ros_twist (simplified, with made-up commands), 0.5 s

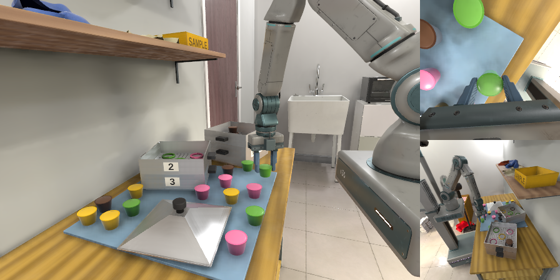R 361 -230 64, 0 1 -100, -94 -34 0, 47. Camera 402 543 382, 18 -95 -27, -98 -18 -4

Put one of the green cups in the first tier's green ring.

twist: {linear: {x: 0.051, y: -0.116, z: 0.187}, angular: {x: 0.00, y: 0.00, z: 0.00}}
gripper: {position: 0.046}
